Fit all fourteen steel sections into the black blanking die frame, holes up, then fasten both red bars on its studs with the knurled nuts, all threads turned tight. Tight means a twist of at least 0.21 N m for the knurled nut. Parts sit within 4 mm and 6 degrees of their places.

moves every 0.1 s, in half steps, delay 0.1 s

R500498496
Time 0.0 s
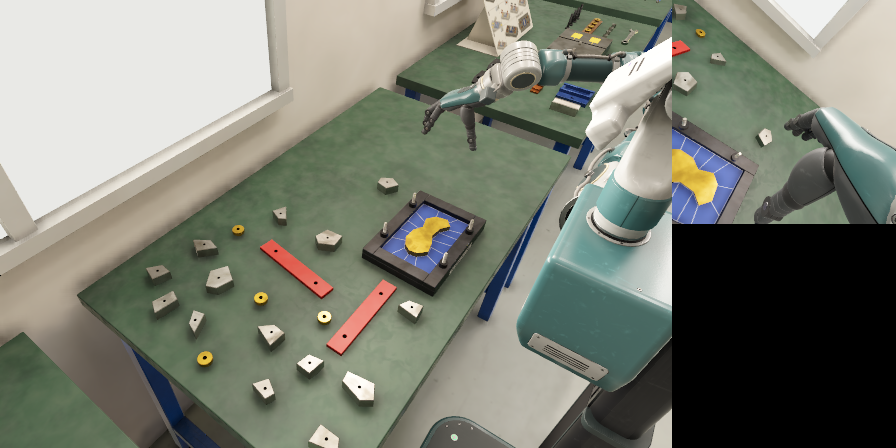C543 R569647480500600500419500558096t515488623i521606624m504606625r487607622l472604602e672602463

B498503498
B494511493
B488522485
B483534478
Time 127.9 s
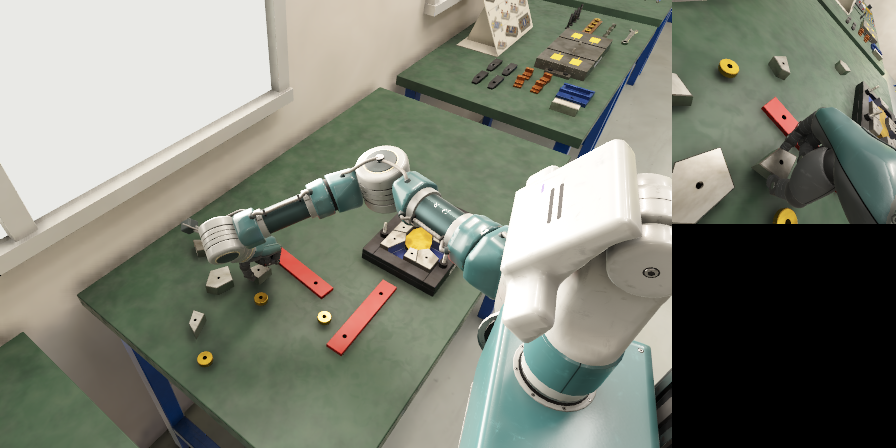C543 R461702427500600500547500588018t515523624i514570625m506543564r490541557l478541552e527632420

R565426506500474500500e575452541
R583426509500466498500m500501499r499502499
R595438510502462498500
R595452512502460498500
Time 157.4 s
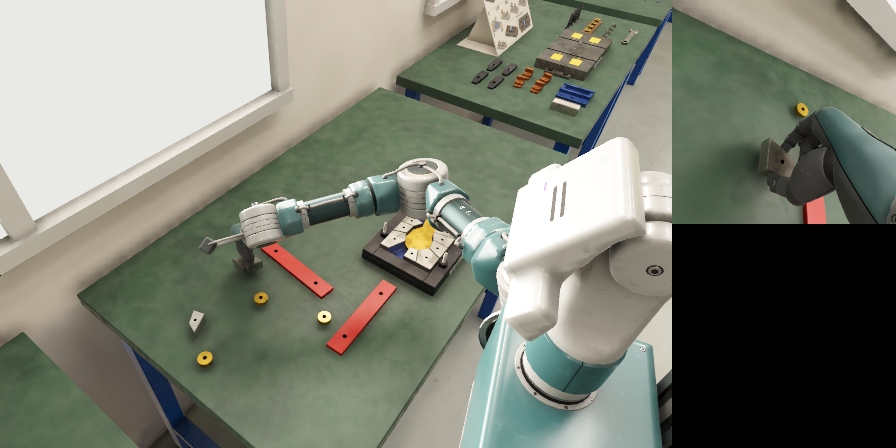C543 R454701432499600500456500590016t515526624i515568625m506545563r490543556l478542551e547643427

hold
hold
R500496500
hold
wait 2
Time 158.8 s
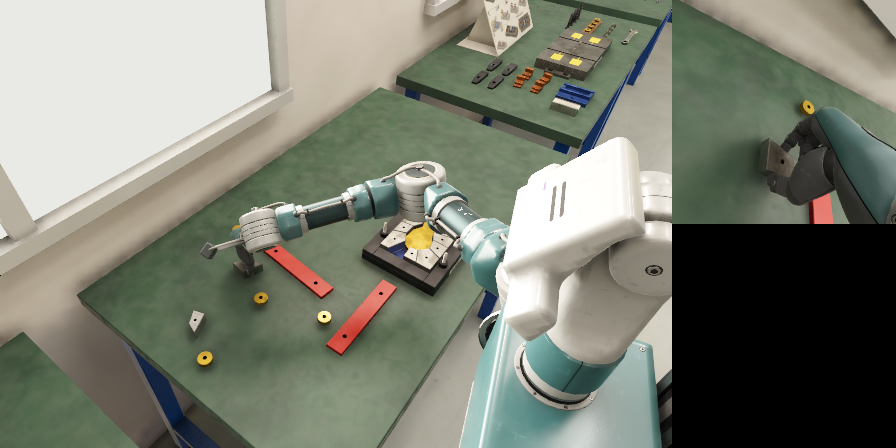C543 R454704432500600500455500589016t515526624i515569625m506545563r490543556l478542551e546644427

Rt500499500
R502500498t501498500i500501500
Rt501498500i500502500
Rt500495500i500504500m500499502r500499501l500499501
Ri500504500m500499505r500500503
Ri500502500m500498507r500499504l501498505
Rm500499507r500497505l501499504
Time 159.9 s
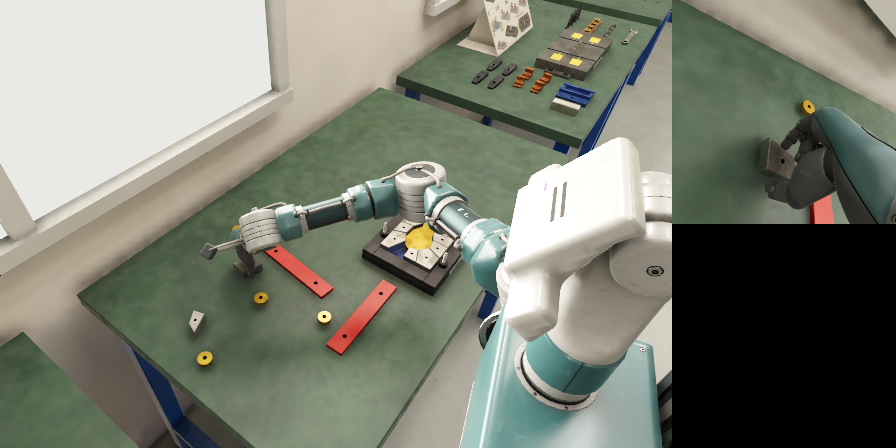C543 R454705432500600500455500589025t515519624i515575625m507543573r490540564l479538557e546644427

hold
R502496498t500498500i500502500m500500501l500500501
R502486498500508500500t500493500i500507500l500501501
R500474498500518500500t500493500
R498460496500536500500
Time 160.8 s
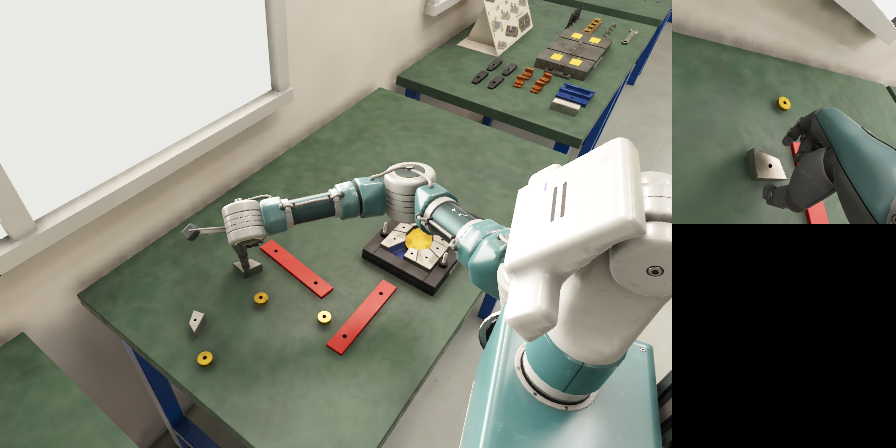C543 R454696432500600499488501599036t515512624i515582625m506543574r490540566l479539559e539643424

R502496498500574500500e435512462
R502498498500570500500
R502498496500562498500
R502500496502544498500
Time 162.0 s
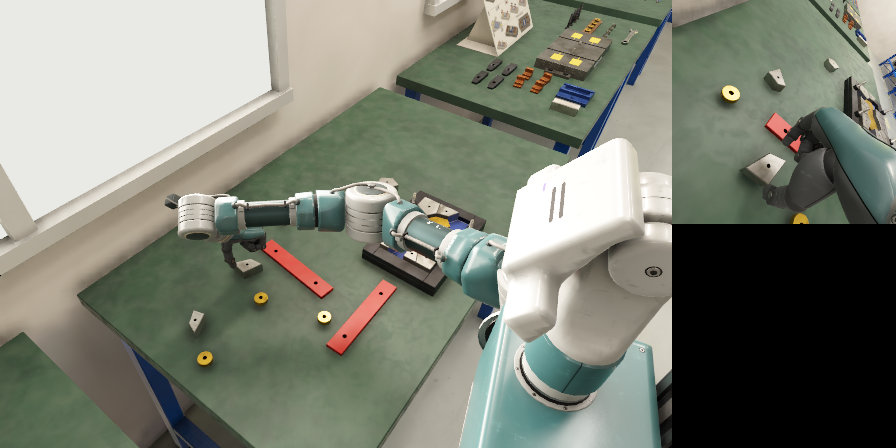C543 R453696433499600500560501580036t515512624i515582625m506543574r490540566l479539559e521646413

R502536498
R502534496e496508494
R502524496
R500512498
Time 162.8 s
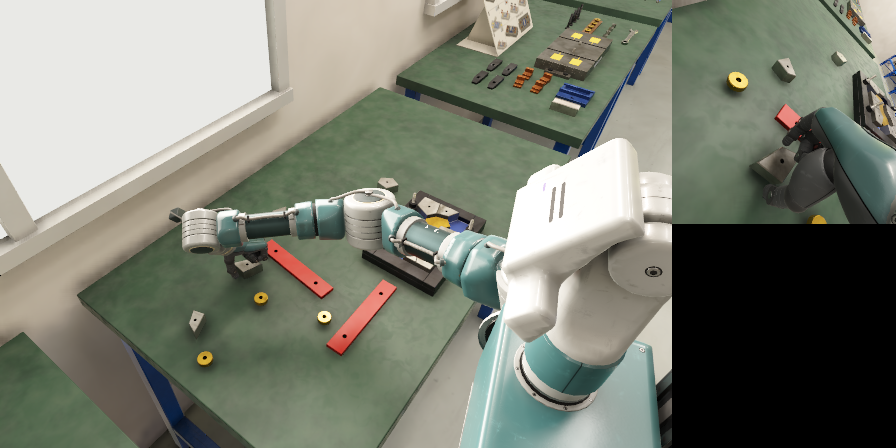C543 R453704433499600500560501580036t515512624i515582625m506543574r490540566l479539559e521648412

Rt500506500i500495500
Rt500504500i500495500
Rt500504500i500495500
Rt500504500i500494500
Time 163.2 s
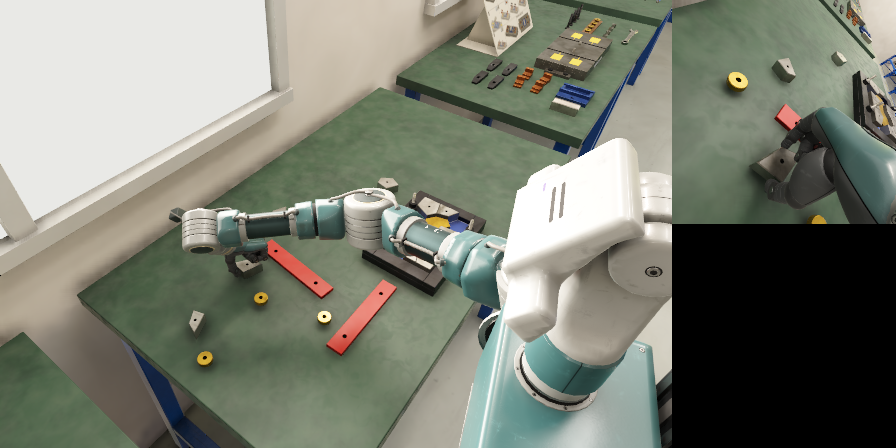C543 R453704433499600500560501580026t515518624i515575625m507543574r490540566l479539559e521648412

Rt500504500i500499500
Rt500500499i500498500
Rt500508498i501490498m500500499r500500499l500500499
Rt501516497i502482496m500500497r500500497l500500497
Rt502522495i503477494l501500497
Rm500500497r500500497
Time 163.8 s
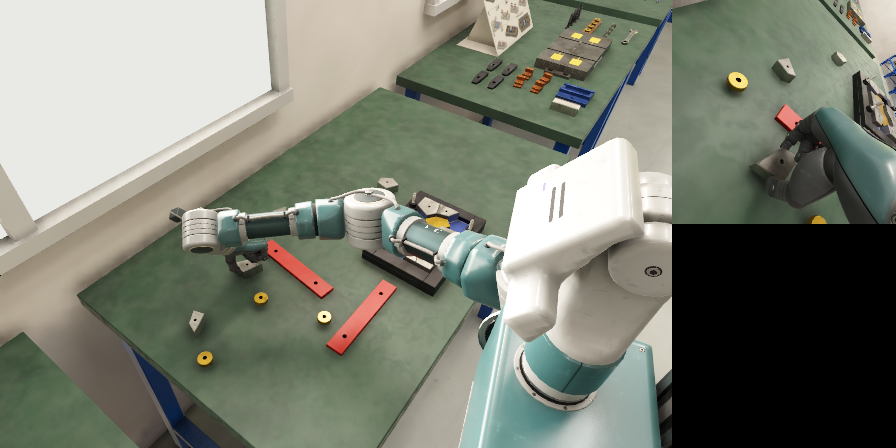C543 R453704433499600500560501580021t515521624i515572625m507543572r490540564l478539557e521648412

Rt502522495i503477494m500500497r500500497l501501498
Rm500500497r500500497l501501498
Rm500500497r500500497l500500498
R502496496m500500497r500500497l500500498
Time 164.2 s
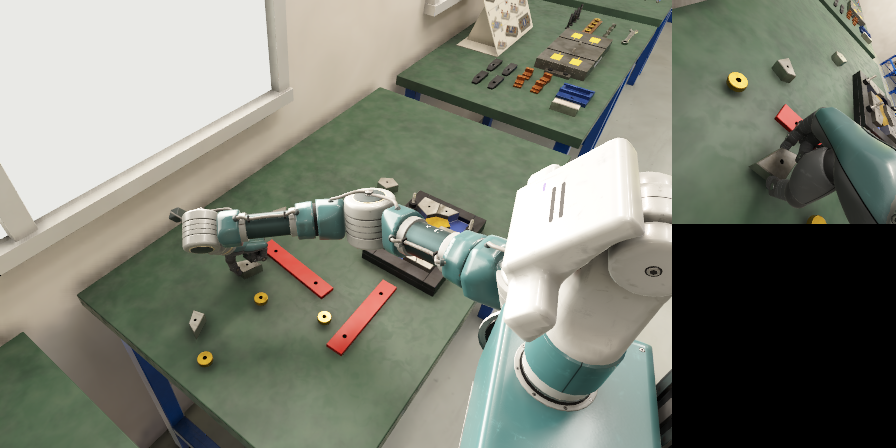C543 R453704433499600500560501580021t515522624i515572625m507543569r490540561l479540555e521648412

R502488496
R504474498m500500497r500501498l500501498
R512448503502504500500
R524428506502510500500e511462521
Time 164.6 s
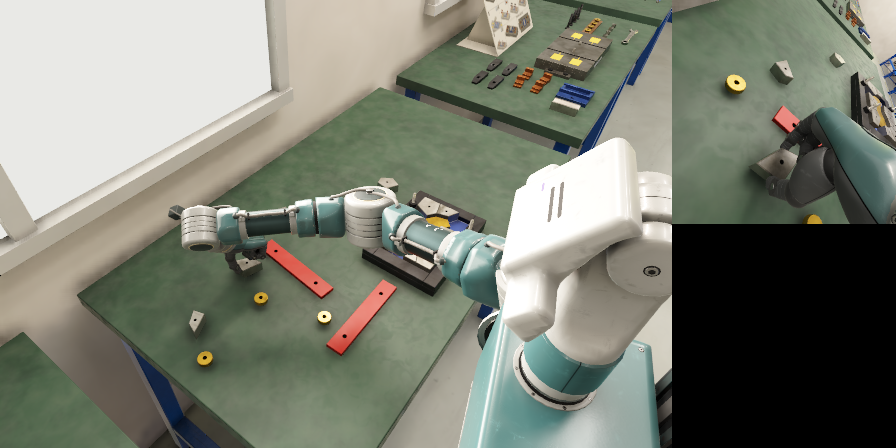C543 R454701433500600500560501580021t515521624i514571625m507543565r490540558l479541552e521648412

R545414515502520500500t501522494m500501498r500501499l500501499e524420539
R568416526500528500500e537394548
R588434534500534498500e555400547
R598456536500538498500m500501500r499501499e561422540
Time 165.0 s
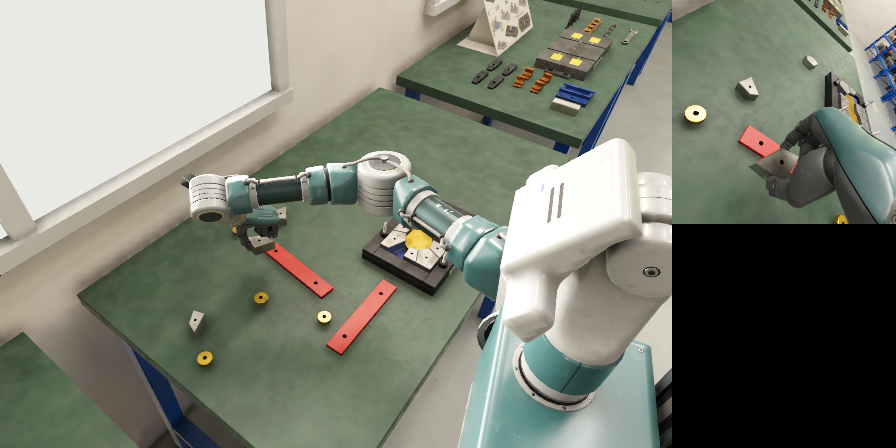C543 R464686437499600501572500570021t515521624i514571625m507544563r490541557l478542551e527634420

R602476536500540496500
R601488538500542496500
R601496538500542496500
R600496536500540498500e566474522
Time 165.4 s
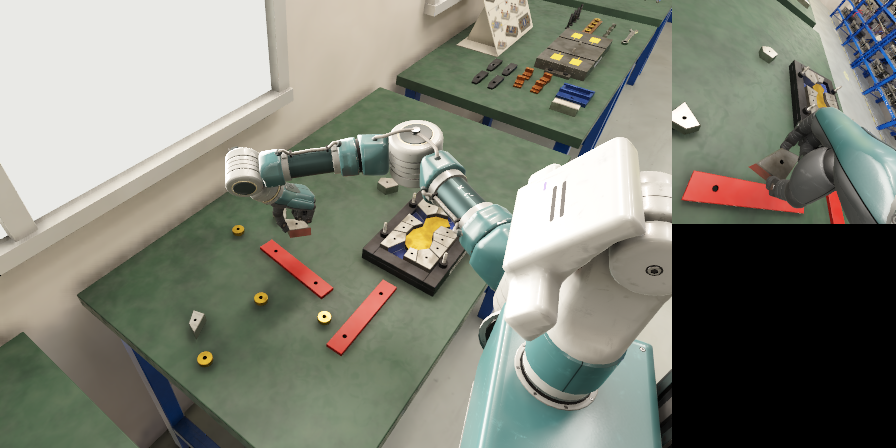C543 R485682445502600501588498547022t515521624i514571625m507545563r490542556l478542551e541623427

R602496536500540498500e567478520
R600496536500540498500e567484516
R600496536500540498500e565484512
R600496536500540496500e567488508
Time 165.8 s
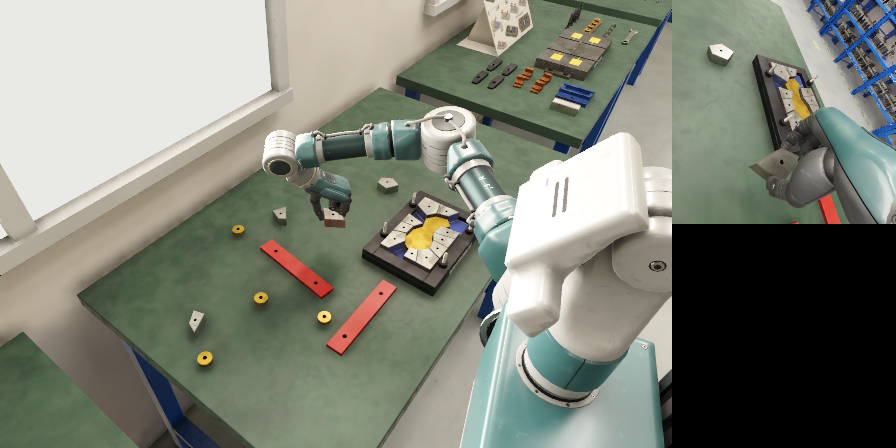C543 R506682453503600500598497520022t515521624i514571625m507545563r490542556l478542551e556618432

R601494538500540496500e565494506
R601496538500540498500e562494504
R600496536500540498500e558494502
R600496536500540498500e558494498
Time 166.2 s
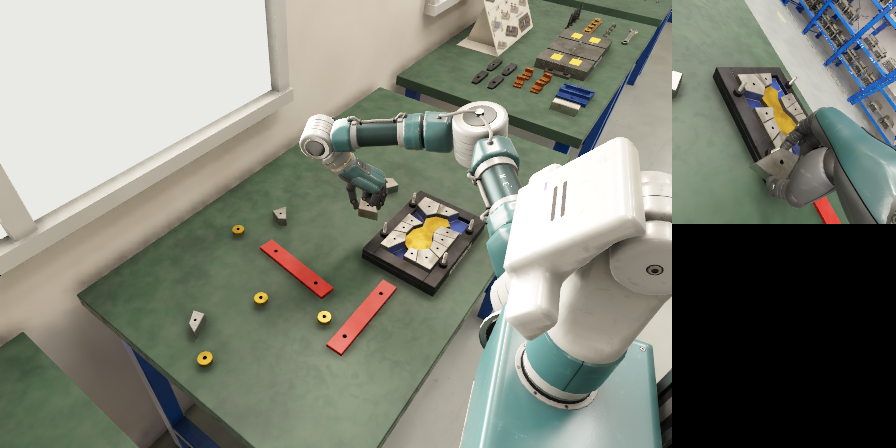C543 R526682461504600499600496491022t515521624i514571625m507545563r490542556l478542551e570616433

R600496536500540498500e550498499
R598496536500538498500e550498495
R592498532500536498500e540498495
R582500527500532498500e530500496
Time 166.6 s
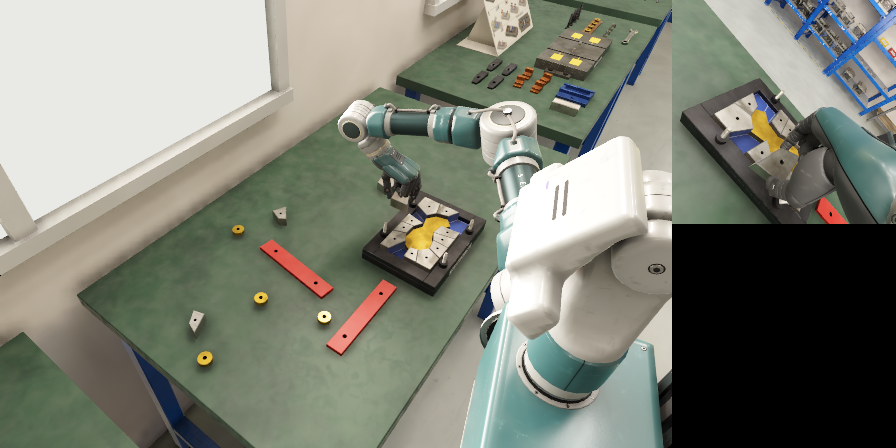C543 R547682469504600497593495464022t515521624i514571625m507545563r490542556l478542551e582615433

R559502520500524498500
R537502512500514498500
R518500503500506498500
hold
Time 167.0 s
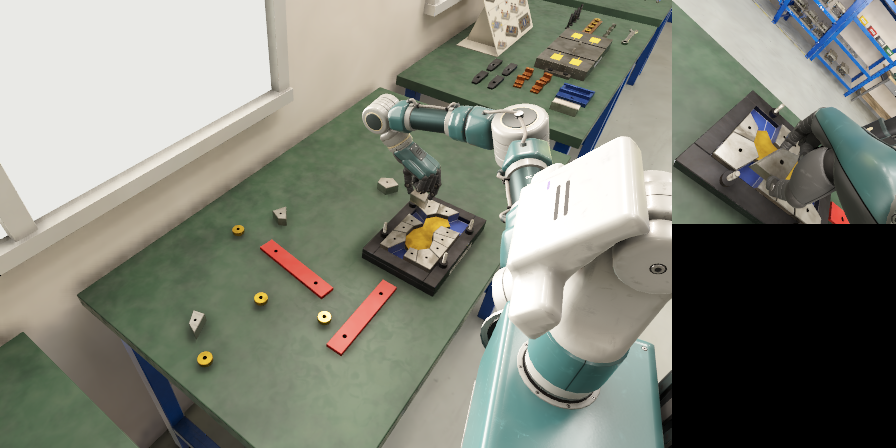C543 R558683474505600495586493450022t515521624i514571625m507545563r490542556l478542551e588616432

hold
hold
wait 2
R500496494
hold
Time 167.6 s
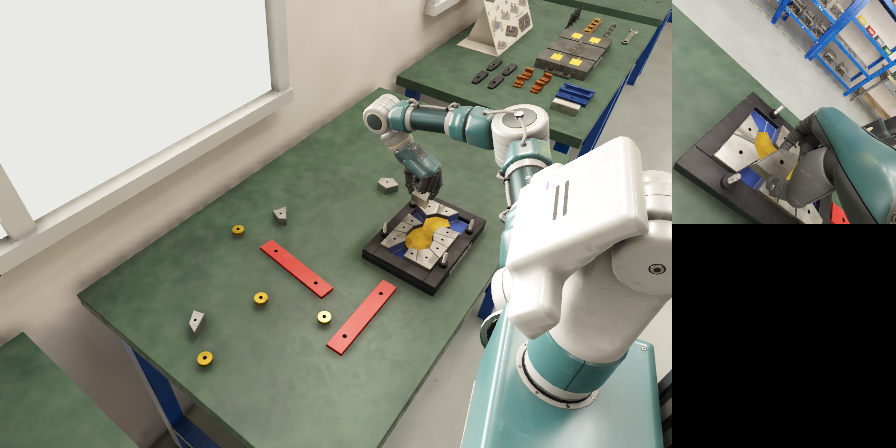C543 R558683474505600495586493450022t515521624i514571625m507545563r490542556l478542551e588616432

hold
hold
R502504498
R502516500502498500500
R502536500e490514503
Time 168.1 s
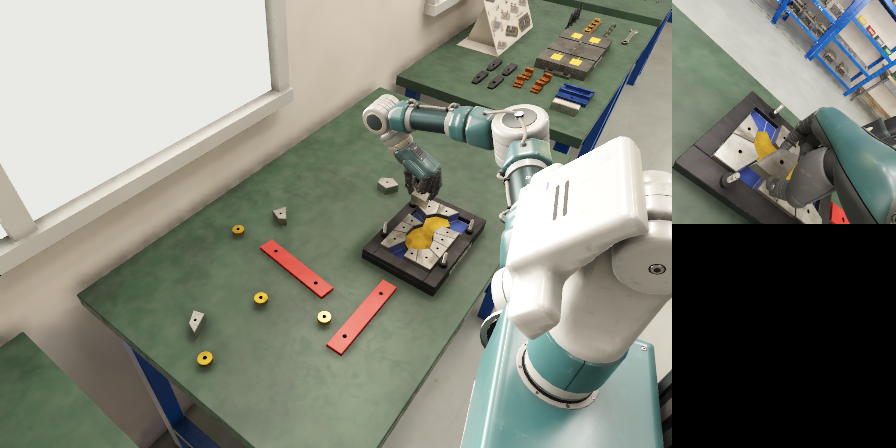C543 R558684473505600495586493450022t515521624i514571625m507545563r490542556l478542551e588616432

R502550498e484520505
R504544496e486514503
R502524496e490510503
R504512494e498508500
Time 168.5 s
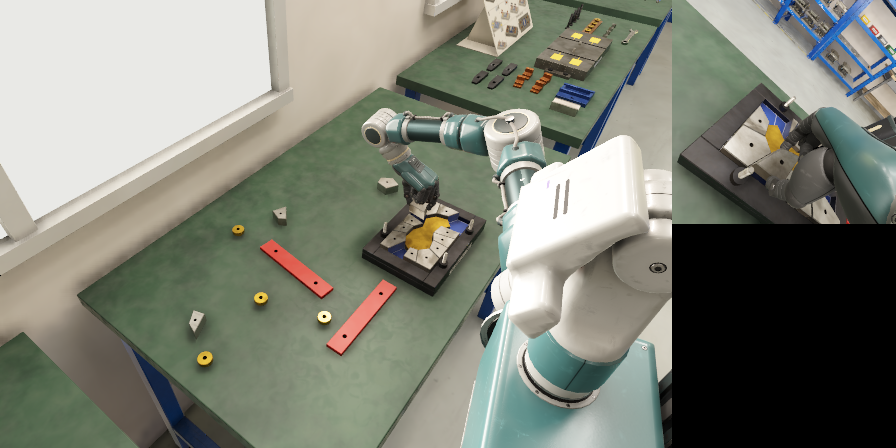C543 R558693474506600496587493451022t515521624i514571625m507545563r490542556l478542551e586619432

R507510492e502508500
R505508492e500510502
R502506496
R500502498
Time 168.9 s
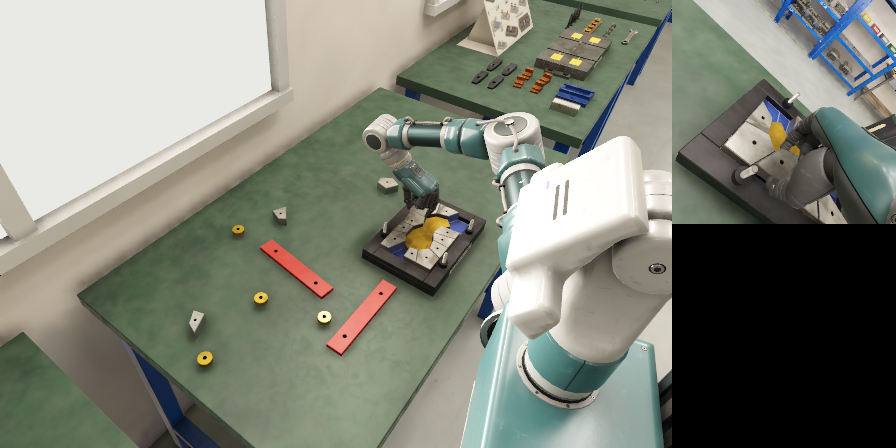C543 R558696473505600496587494451022t515521624i514571625m507545563r490542556l478542551e587621432

R496500500
R498500498
R500502498
R502504496
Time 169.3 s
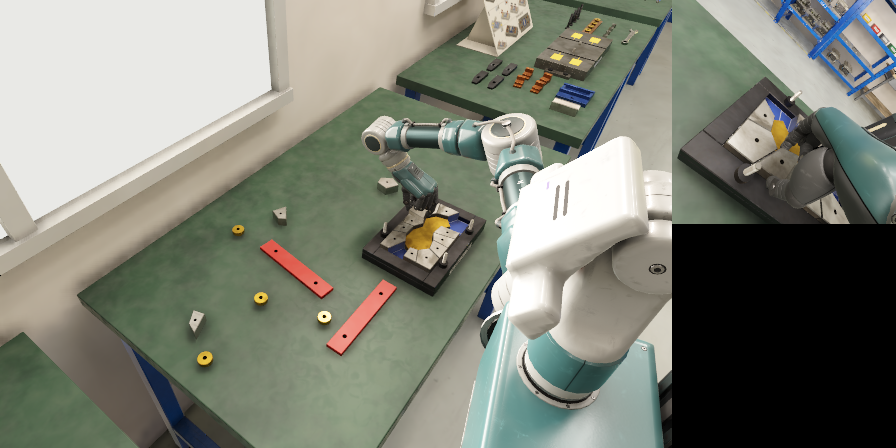C543 R558697473505600496587493451022t515522624i514572625m507545563r490542556l478542551e586621433

R502506496
R502506494
R502506496t501516497i503483496
Rt500506499i501494499
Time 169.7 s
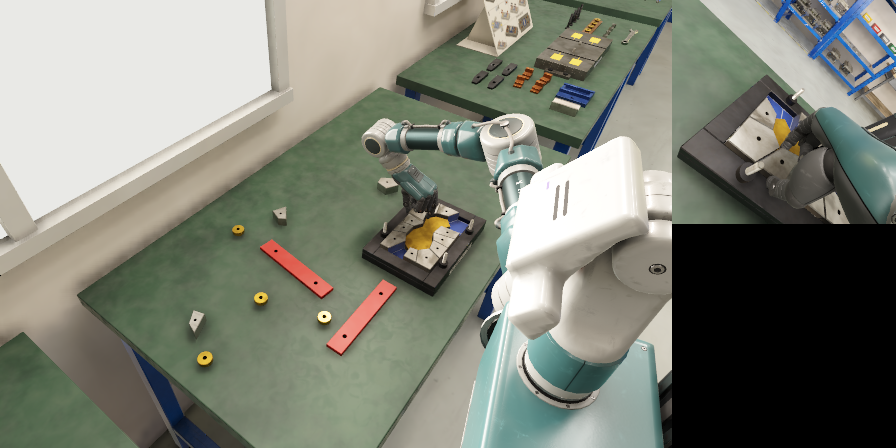C543 R558699473505600496587493451022t515522624i514572625m507545563r490542556l478542551e585622433

Rt500499500i500501500
Rt500499500
Rt500498500i500501500
Rt500497500i500501500
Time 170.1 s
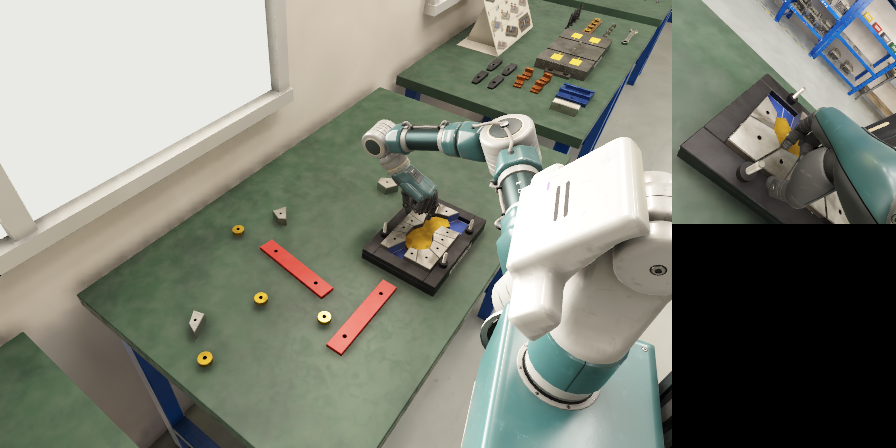C543 R558699473505600496587494451024t515521624i514574626m507545563r490542556l478542551e585622433

Rt500493500i500505500m500499502r500499501l500499501
Rt500492500m500499505r500497503l500500503
Rm500498507r500499506l501498505
Rt500495500m500499507r500500505l500499503
Rt501496500i501500499m500500505r500499503l501498503
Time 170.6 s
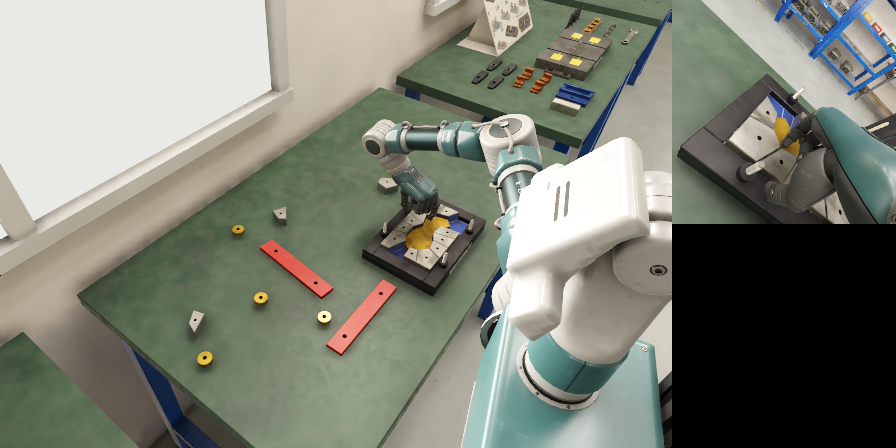C543 R558699473505600496587494451031t515515624i514579626m507544568r490540560l478541554e585622433

Ri501499500m500501504r500500502l501498503
Rr500500502l501499503
Rr500500502
Rt500499501r500500502
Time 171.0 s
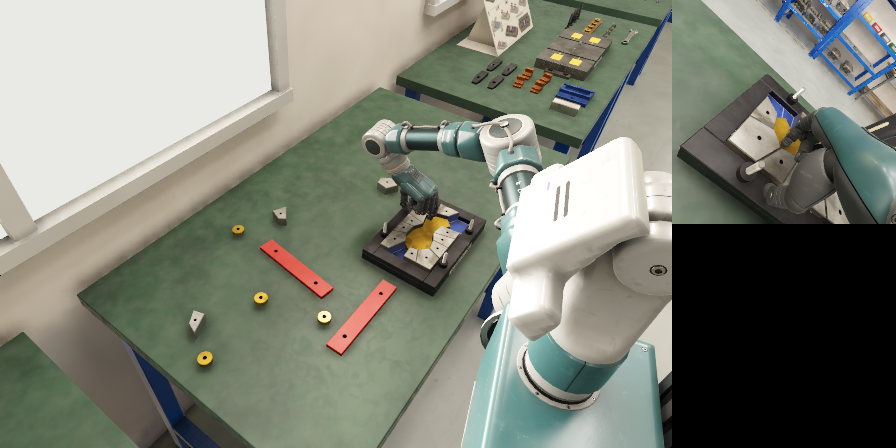C543 R558699473505600496587494451033t515513624i515579626m507544574r490540564l479539558e585622433

R502498496l500500501
R502488496t500500501
R502478498t500497500i500504500
R498472502500496500500t500496500i500506500
R495472510500488500500t500497500
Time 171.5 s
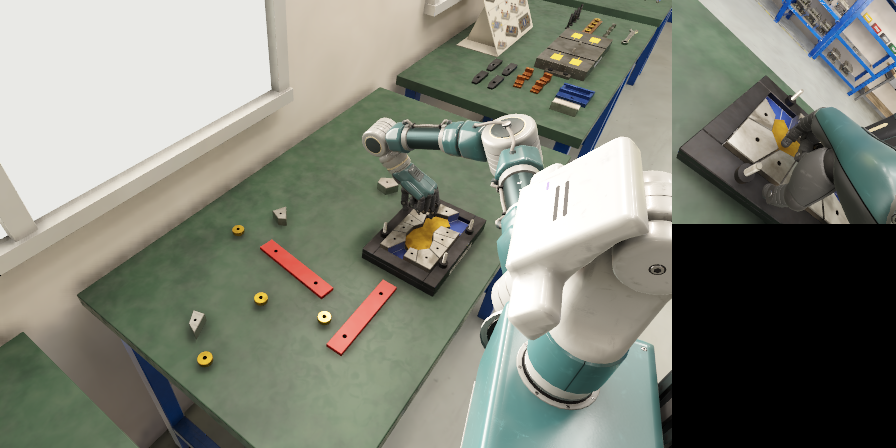C543 R558697473505600496587494451035t515512625i515579626m507544574r490540566l479539560e586622432

R486480529500472502500
R477490550502456502500
R468498570502440504500
R463498582502430504500e454506505
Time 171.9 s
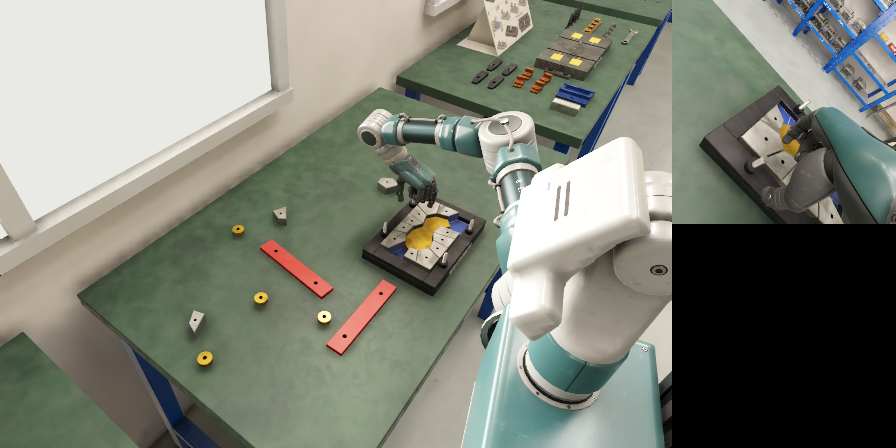C543 R555693480504600497594495467040t515509625i515584626m507544574r490540566l479539560e583620433

R461498587502426504500e458508503
R463498586502426504500e464510502
R465500582500430506500e468512502
R471504574500436506500
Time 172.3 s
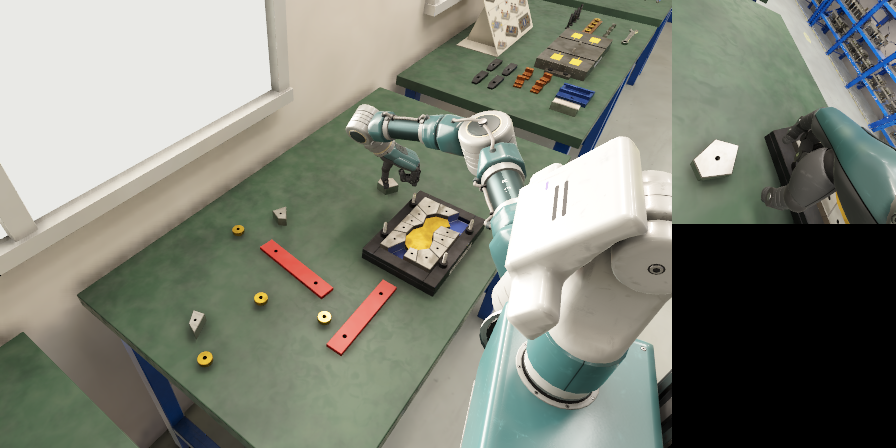C543 R547694498502600499598498517040t515509625i515584626m507544574r490540566l479539560e574621434

R479508553502452504500
R486510533502470502500
R493506514502486502500
hold
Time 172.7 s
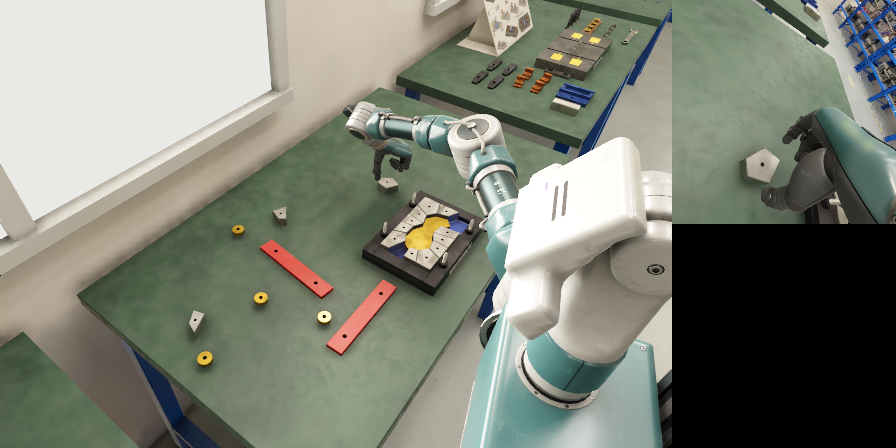C543 R542695510500600499587501550040t515509625i515584626m507544574r490540566l479539560e570623434

hold
hold
hold
R504508496
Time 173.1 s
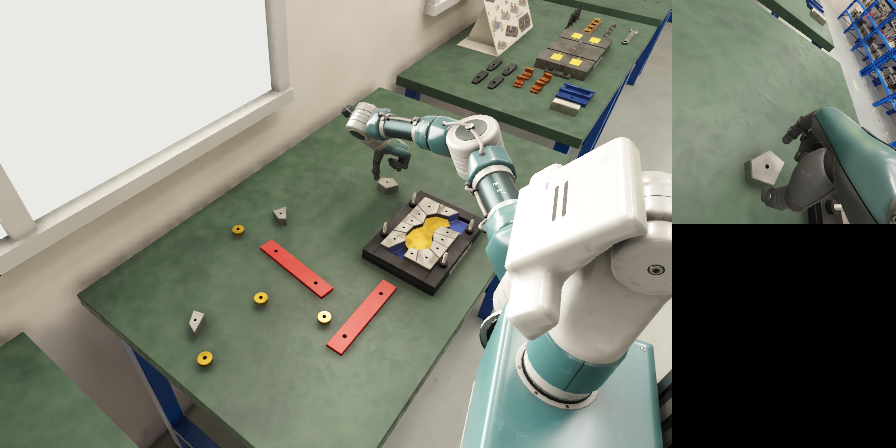C543 R542696511499600500586501552040t515509625i515584626m507544574r490540566l479539560e570623434

R504518496
R504528496
R502534496
R502532496
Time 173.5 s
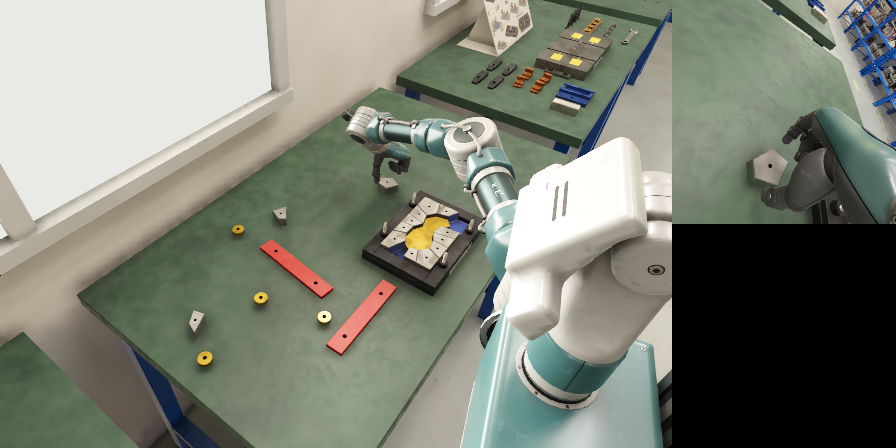C543 R542699511499600500586501552040t515509625i515584626m507544574r490540566l479539560e569625434

R502524496
R502512496
hold
hold
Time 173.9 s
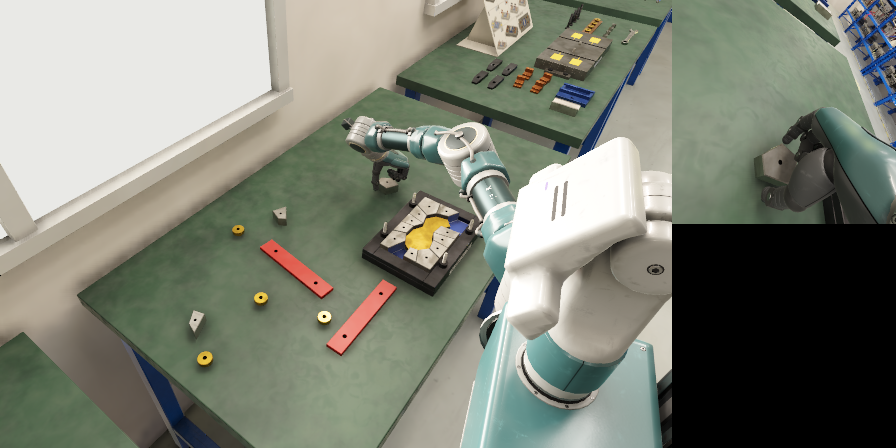C543 R542705511500600500586501552040t515509625i515584626m507544574r490540566l479539560e567628433

Ri500498500
Rt500503500i500496500
hold
Ri500496500
Rt500502500i500495500
Rt500502500i500495500
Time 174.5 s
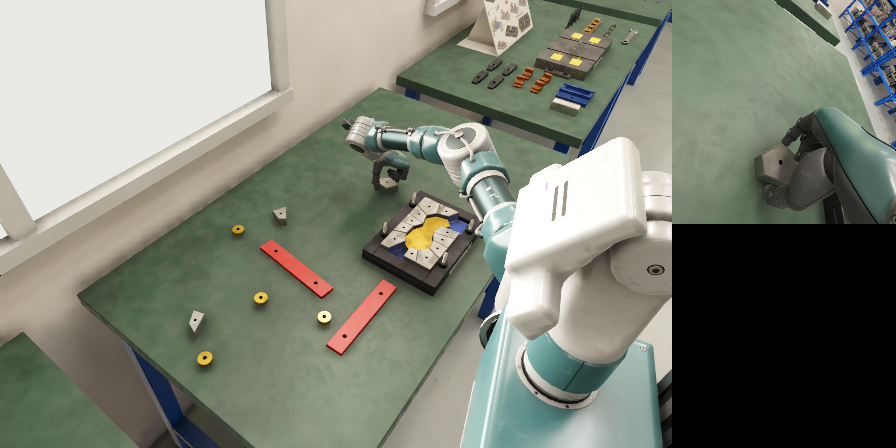C543 R542705511499600500586501552036t515511625i515580626m507544574r490540566l479539560e567628433

Rt500503500i500494500
Rt500503500i500499500
Rt500504500
Rt500505499
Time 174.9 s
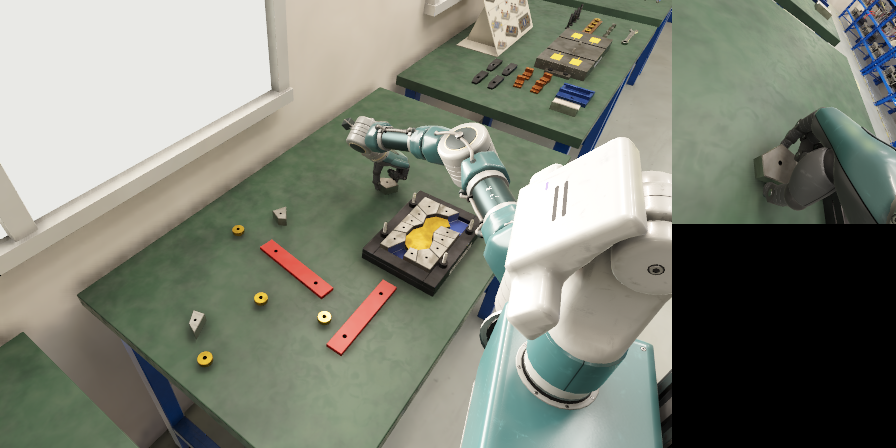C543 R542705511499600500586501551030t515514625i515576626m507544574r490540566l479539560e567628433

Rt500505500
Rt500501500
Rt500508499i500490498m500500499l500501499
Rt501516497i502481496m500500497r500500497l501500498
Rt502523494i503475493l501500497
Ri503476494m500500497r500500497l501501497
Rt502524494i503476494m500500497r500500497l501500497
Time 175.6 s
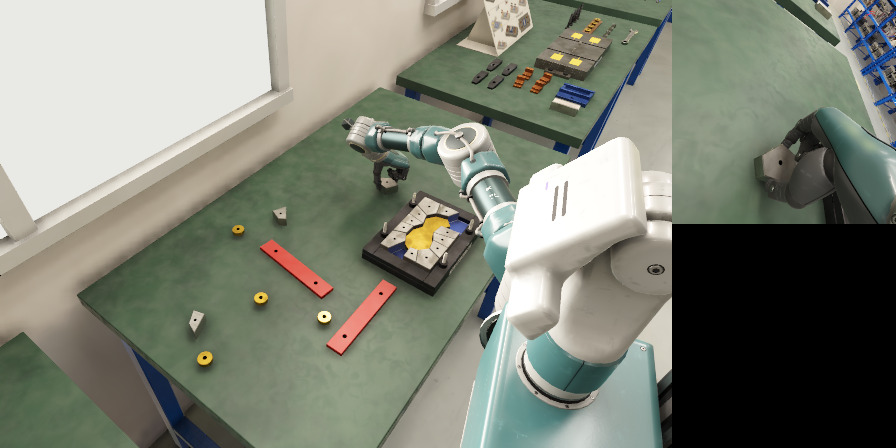C543 R542705511499600500586501552025t515519624i515574625m507544572r490540563l479539557e567628433

Rm500500497r500500497l500500498
Rm500500497r500500497l500500498
hold
Rm500500497r500501497l500501498
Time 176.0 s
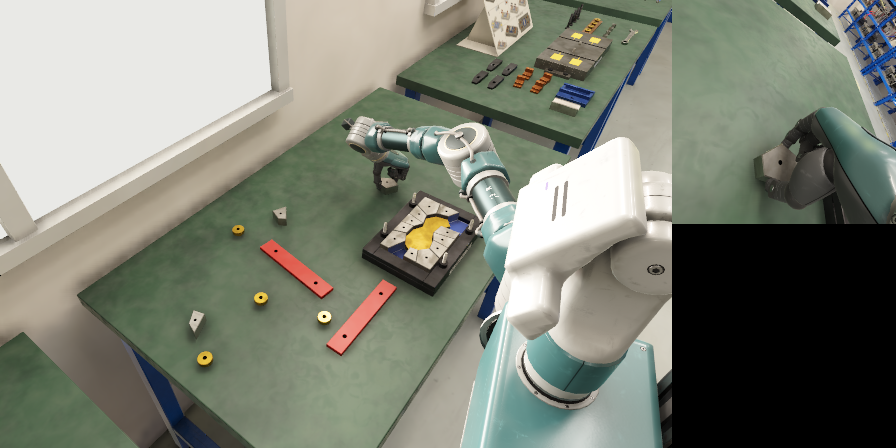C543 R542705511499600500586501551025t515519624i516574625m507544568r490540560l479540554e567628433

R502492496
R502482496m500500497l500501498
R504464494500498500500
R509444487500496500500m500501498r500501499l500501499
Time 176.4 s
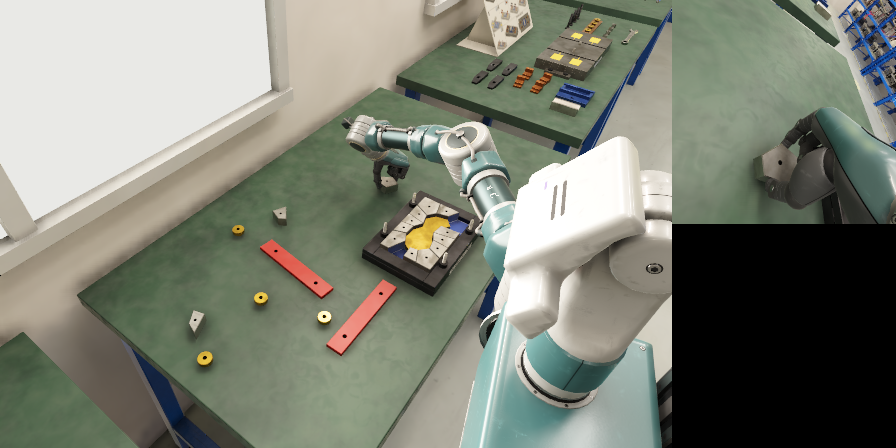C543 R542704511500600500586501552025t515519624i516574625m507544564r490540557l478541552e568627433

R522426475502494500500
R538418460502488502500
R553424447502482502500r499502499
R564440434502478502500
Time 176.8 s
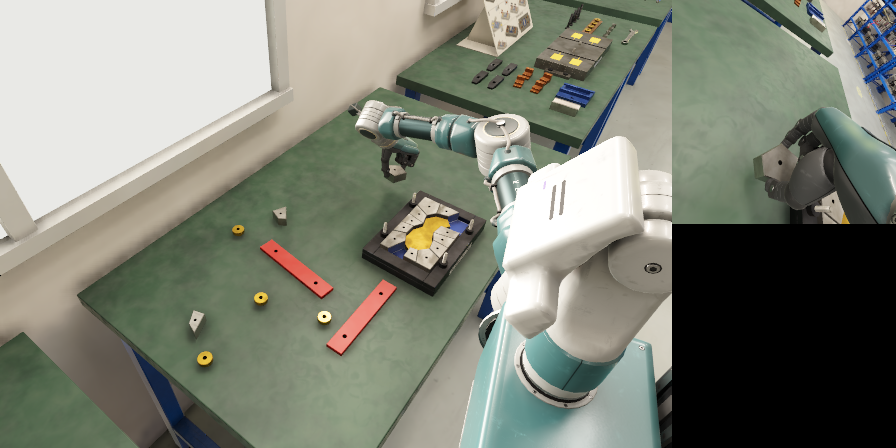C543 R547689506499600501582500557025t515519624i516574625m507545563r490541556l478542551e582622433

R568458428504478502500
R569478425504476502500
R570490427502474502500e612552439
R570496427502476502500
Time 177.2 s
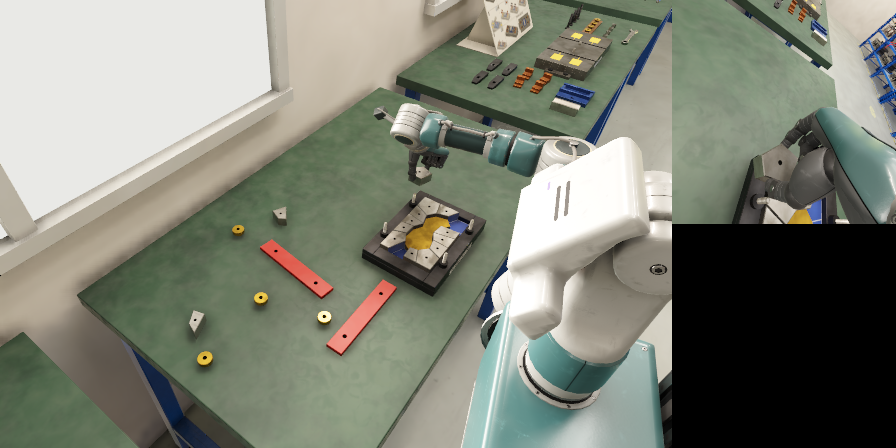C543 R561682492497600504571499570025t515519624i516574625m507545563r490543556l478542551e610628425

R567500426502476504500
R569500425502476504500
R568498430502476504500e579534413
R560500438502478502500e567528416
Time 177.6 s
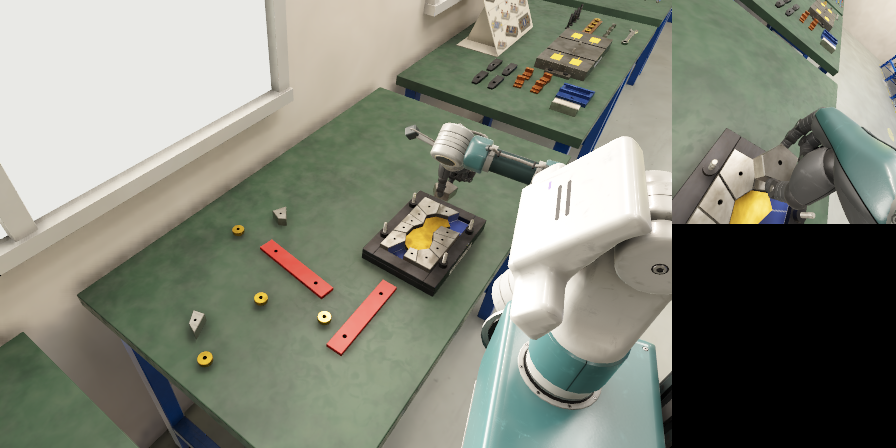C543 R575682477494600506558499581025t515519624i516574625m507545563r490543556l478542551e631637409

R545502453500484502500e550520431
R530504468500490502500
R515504481500494500500
hold
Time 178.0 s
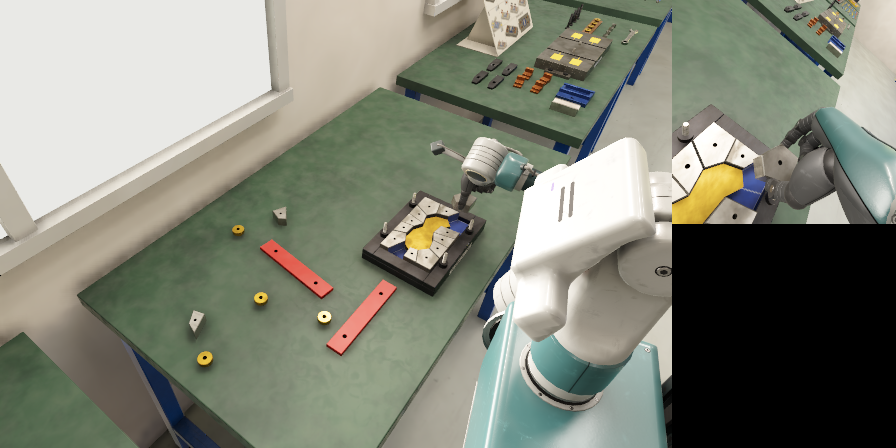C543 R584683468492600506549499587025t515519624i516574625m507545563r490543556l478542551e642642394

hold
hold
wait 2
R496498500
hold
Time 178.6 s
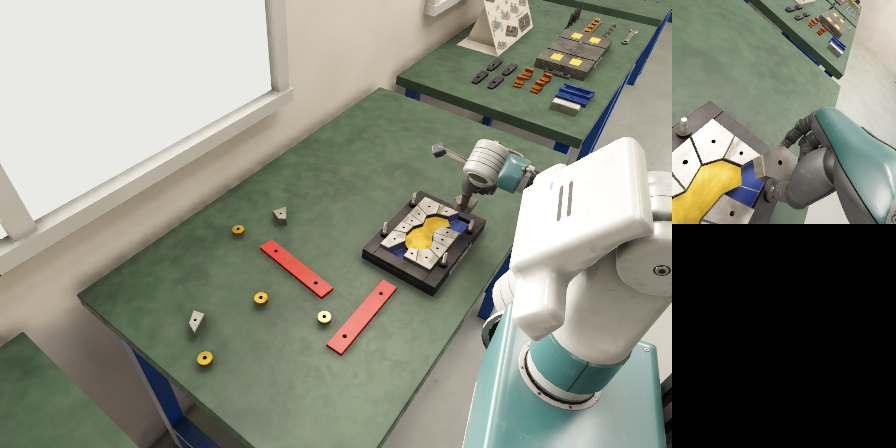C543 R585683468493600506549499587025t515519624i516574625m507545563r490543556l478542551e643642393

hold
hold
R498504494
R496514492
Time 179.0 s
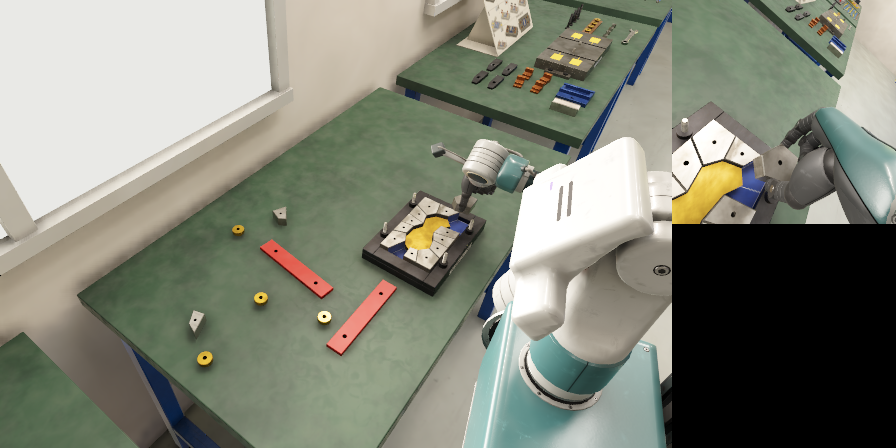C543 R584684468493600506549499587025t515519624i516574625m507545563r490543556l478542551e643642393

R498534494502500500500
R500548496
R500542498
R498524498e496508502
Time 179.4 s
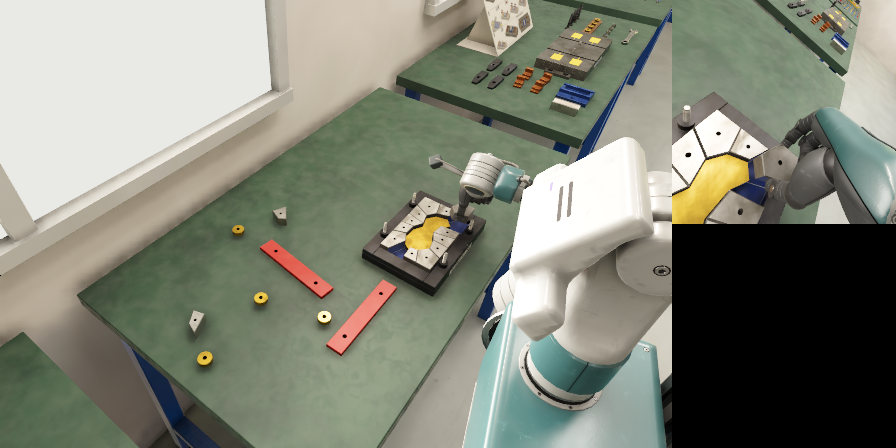C543 R584692467493600506548498587025t515519624i516574625m507545563r490543556l478542551e643642393

R498514498t503524494e496508502
R498512500e494506504
R498510500
R498506500
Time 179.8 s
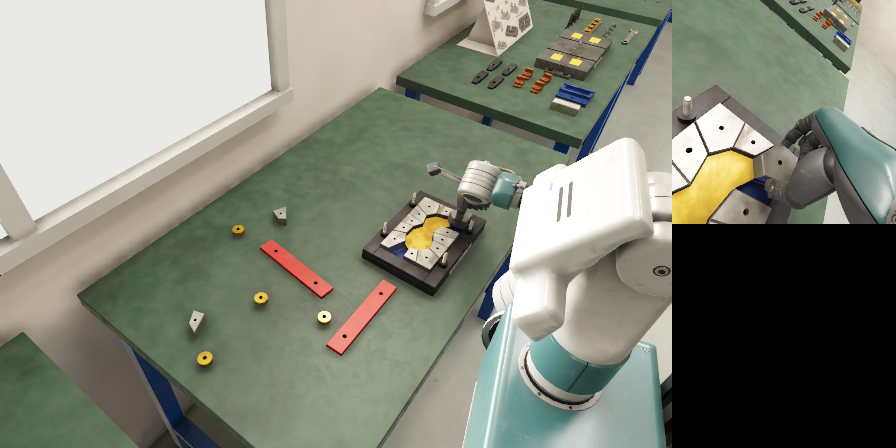C543 R584696468493600506549498587025t516519624i516574625m507545563r490543556l478542551e643643393

R504502500
R508498499
R506498500
R500502498
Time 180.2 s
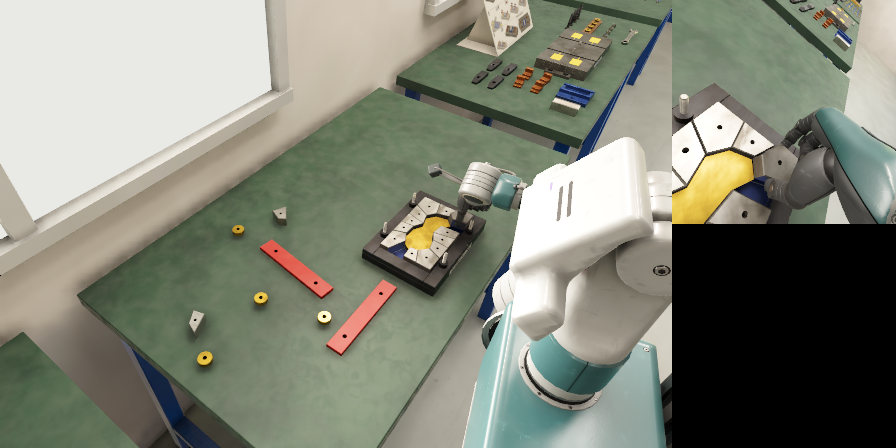C543 R585697468492600506549498587025t516519624i516573625m507545563r490543556l478542551e643643392

R498506498
R496508498
R498506498
R498506498t501519496i501482496
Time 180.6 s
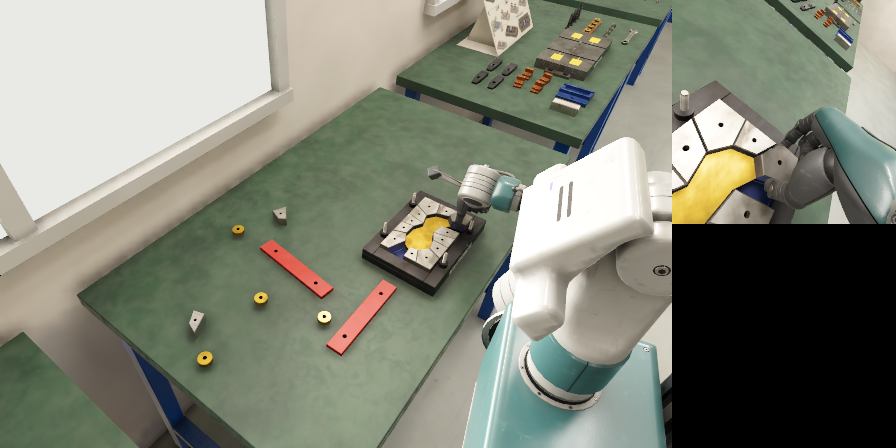C543 R584699468492600506548498587025t516519624i516574625m507545563r490543556l478542551e643644392

Rt500506499i500494499
Rt500499500i500501500
R500498496i501501500
R500498496t501498500i501501500
